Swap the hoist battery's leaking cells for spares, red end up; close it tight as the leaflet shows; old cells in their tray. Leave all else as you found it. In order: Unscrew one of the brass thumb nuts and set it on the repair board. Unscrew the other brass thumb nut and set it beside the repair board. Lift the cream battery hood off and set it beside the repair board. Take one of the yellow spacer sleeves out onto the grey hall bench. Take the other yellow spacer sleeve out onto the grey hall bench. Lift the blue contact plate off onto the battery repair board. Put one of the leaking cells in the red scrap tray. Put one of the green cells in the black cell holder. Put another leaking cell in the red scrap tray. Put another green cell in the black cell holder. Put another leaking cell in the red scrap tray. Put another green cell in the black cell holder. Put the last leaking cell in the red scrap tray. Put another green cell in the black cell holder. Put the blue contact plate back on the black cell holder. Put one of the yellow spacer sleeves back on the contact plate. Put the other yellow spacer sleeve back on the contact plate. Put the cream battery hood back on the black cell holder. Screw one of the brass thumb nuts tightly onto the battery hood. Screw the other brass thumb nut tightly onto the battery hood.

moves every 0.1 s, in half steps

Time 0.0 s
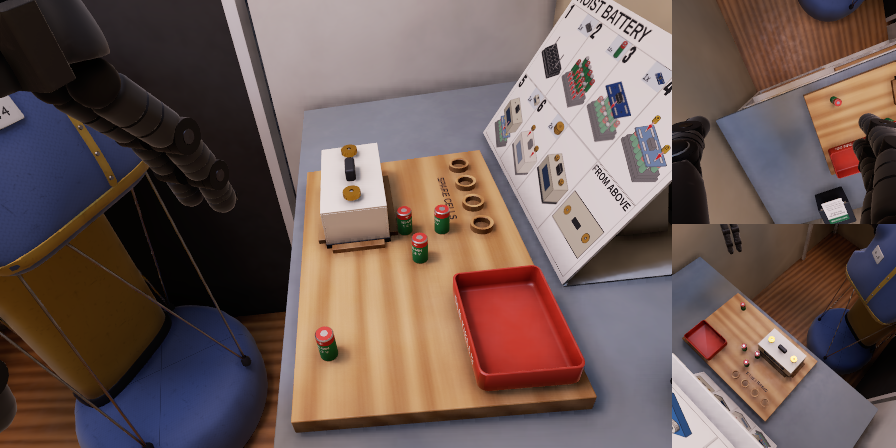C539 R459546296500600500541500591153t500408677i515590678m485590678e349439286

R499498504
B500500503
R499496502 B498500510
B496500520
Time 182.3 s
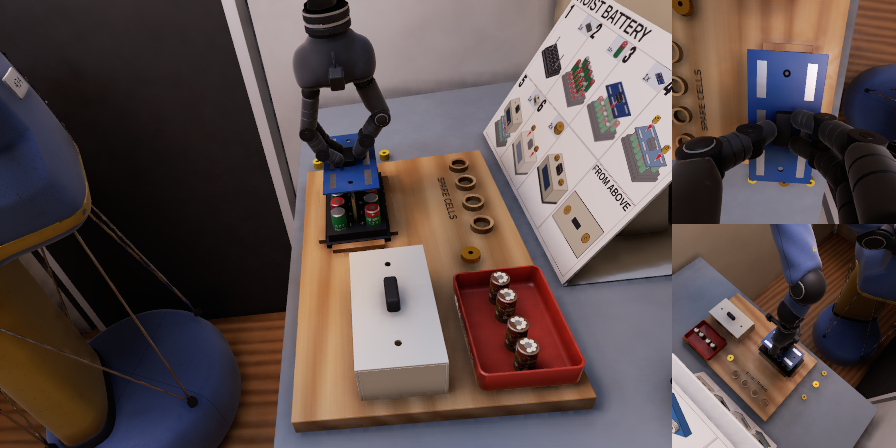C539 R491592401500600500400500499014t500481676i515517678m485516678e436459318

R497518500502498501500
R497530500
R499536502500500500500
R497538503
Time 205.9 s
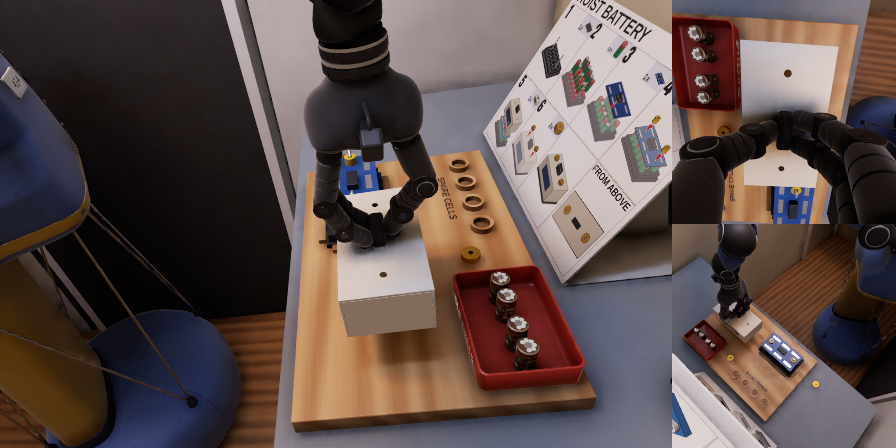C539 R499583350500600499400500499010t500484676i515516678m485516678e410468290

R482458593e518438561
R481462598e522452554
R479476601e530478539
R480488599
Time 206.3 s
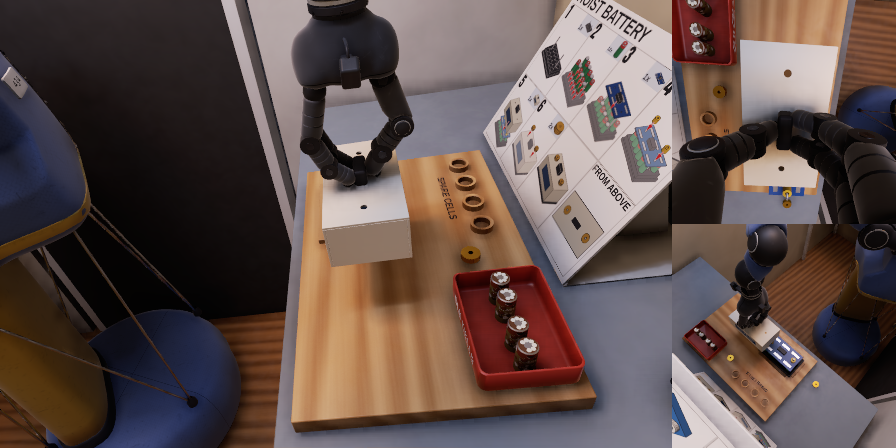C539 R495578371499600498400499499010t500484676i515516678m485516678e415456302

R480494602
R482496601e549506529
R480496599e549506532
R481498595
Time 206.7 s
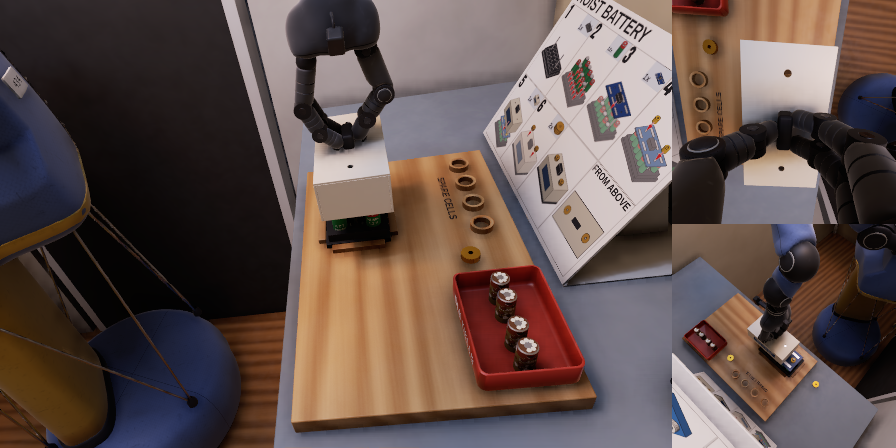C539 R492577392499600498400499499010t500484676i515516678m485516678e425454312

R483496575
R488496550
R493496523
R496496507
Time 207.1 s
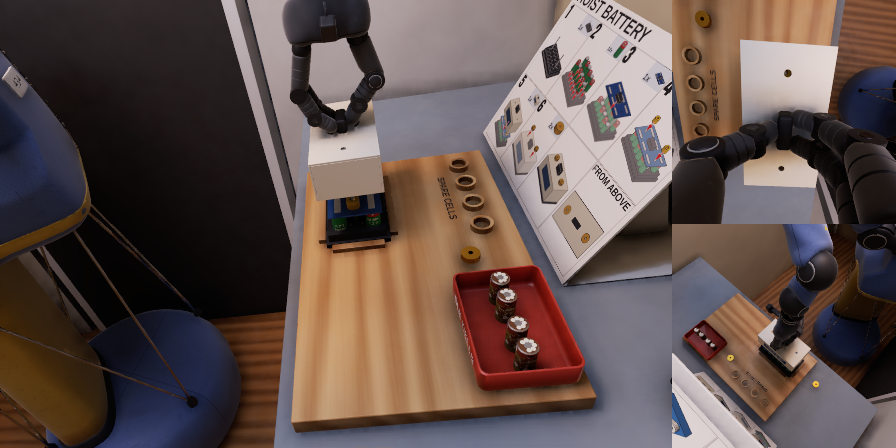C539 R490577401499600499400499499010t500484676i515516678m485516678e429452319

hold
hold
hold
hold
R497496503
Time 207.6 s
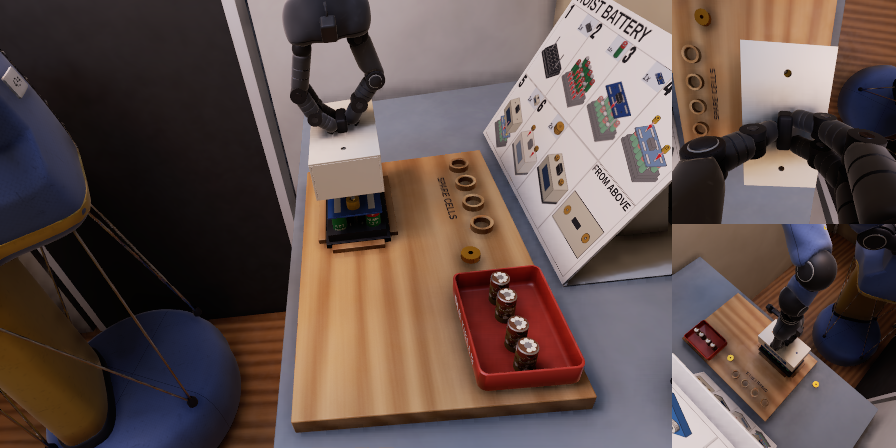C539 R490577402499600499400499499010t500484676i515516678m485516678e429452319

Rm500482492
hold
hold
R498518499
R500542497501500498500
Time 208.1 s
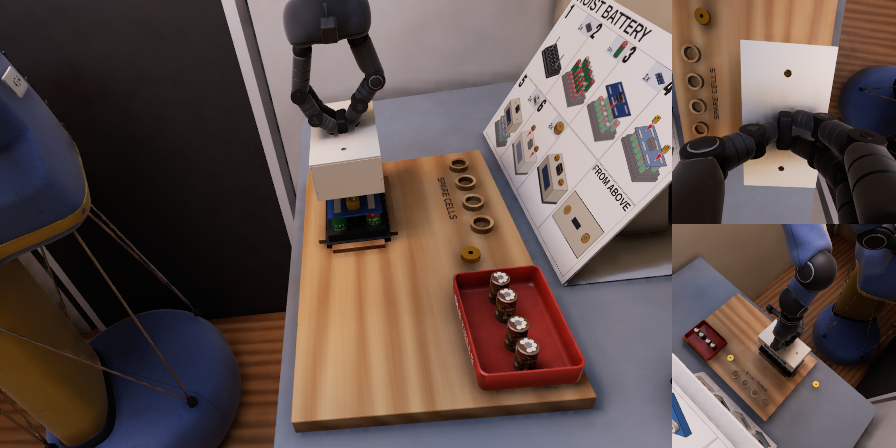C539 R490579402499600500400499499010t500484676i515516678m485516677e430453319

R501558498
R498560499
R496552502
R496540502
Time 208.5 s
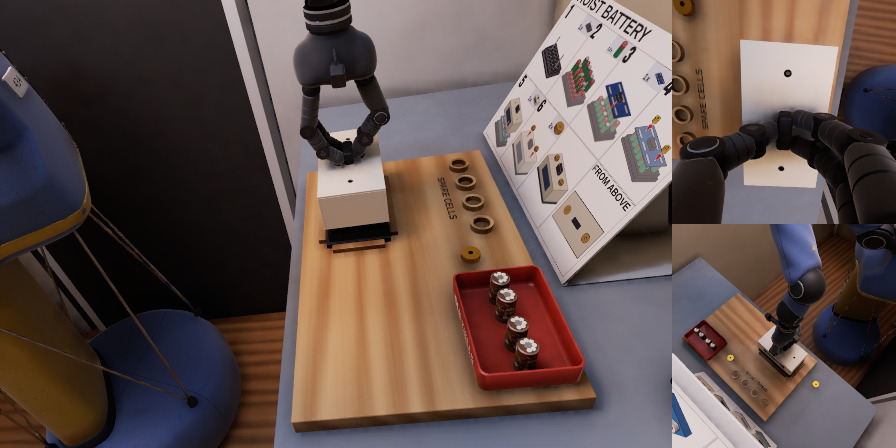C539 R491592401499600500400499499010t500484676i515516678m485516678e436459318

R497530500
R497524500
R497514500
hold
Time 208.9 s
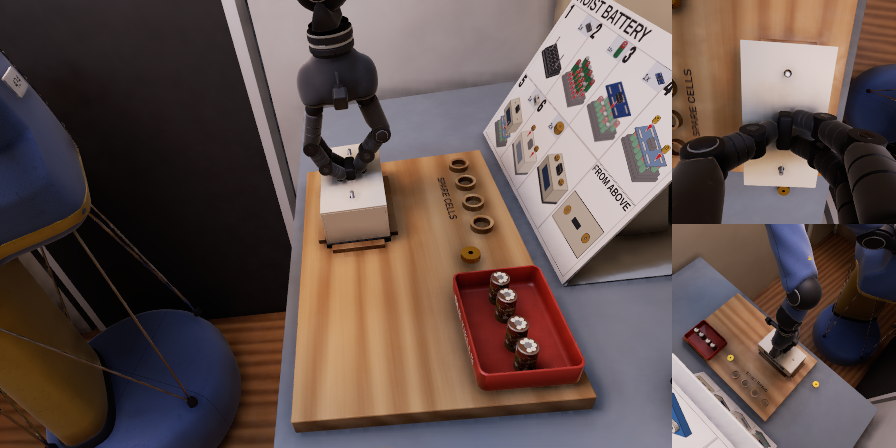C539 R491599401500600500400500499010t500484676i515516678m485516678e439461319

hold
R497496500t500517493i500486495m500486494
Rt500506498i500495499m500495499
Rt500499500i500501500m500501500
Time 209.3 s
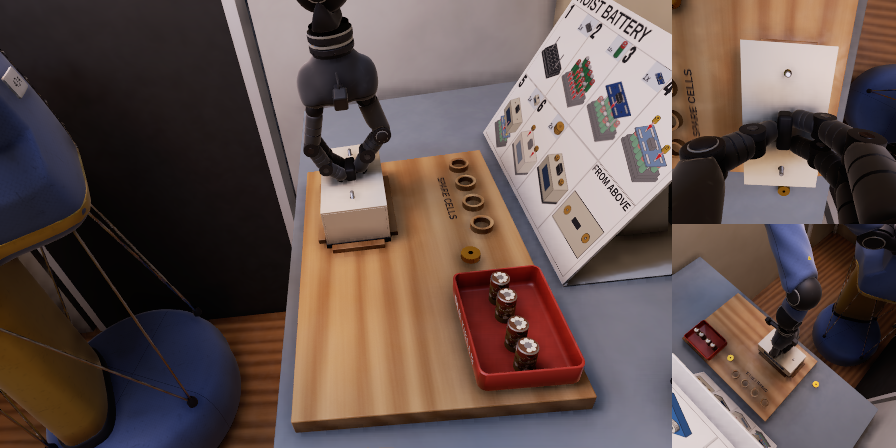C539 R491599401500600500400500499011t500483676i515516678m485516678e439461319

Rt500498500i500502500m500502500
Rt500497500i500503500m500503500
Rt500497500i500504500m500504500
Rt500493500i500506500m500506500
